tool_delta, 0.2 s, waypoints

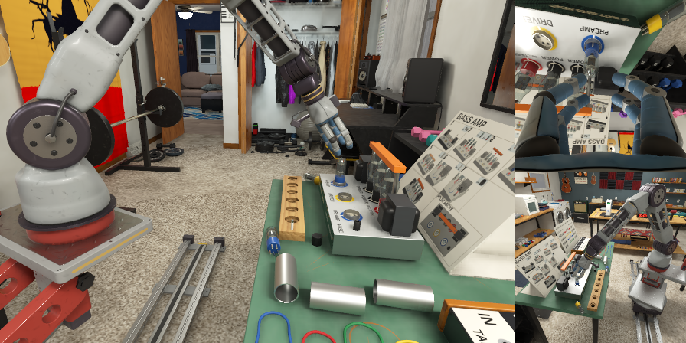R 238 221 843, 53 85 1, -6 3 100, 36, tips 18 -27 147, 18 25 146, -18 25 146, -18 -25 146. Camera 391, 0 34 94, 100 -1 0

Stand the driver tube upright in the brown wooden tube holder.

R503532503518500512501t500500500i500500500m500501500r500499500
